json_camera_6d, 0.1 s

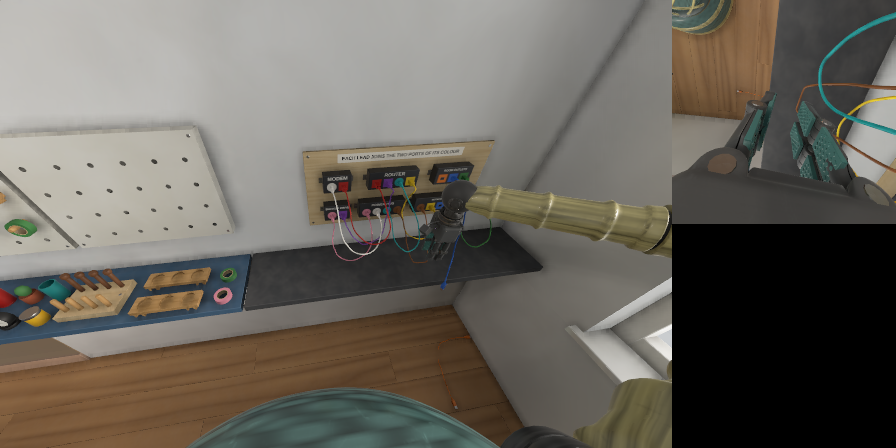R 326 91 756, -1 71 70, -2 -70 71, 32. Base. Camera 1432, 0 -76 -65
{"arm": {"position": [0.326, 0.091, 0.756], "rotation": [-1.000, 0.007, -0.020, -0.019, -0.705, 0.709], "gripper": 0.032}, "base": [0.000, 0.000, 0.000]}

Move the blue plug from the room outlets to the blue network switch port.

{"arm": {"position": [0.325, 0.078, 0.742], "rotation": [-0.999, 0.019, -0.037, -0.041, -0.663, 0.747], "gripper": 0.032}, "base": [0.000, 0.000, 0.000]}
